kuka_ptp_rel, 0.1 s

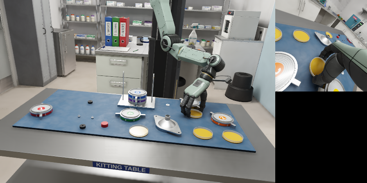R joints -69 23 66 -37 -91 93, 387 468 31, 0 0 -100, 92 -40 0, 75, tips 19 4 149, 30 98 150, 8 99 150, -14 49 73. Torso joints 798. Base. Camera 1317 778 510, -75 -53 -38, -59 81 4

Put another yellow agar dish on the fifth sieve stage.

PTP_REL {A1 0.04, A2 -0.24, A3 1.03, A4 -0.02, A5 -0.46, A6 -0.71}
GRIP(60.4)
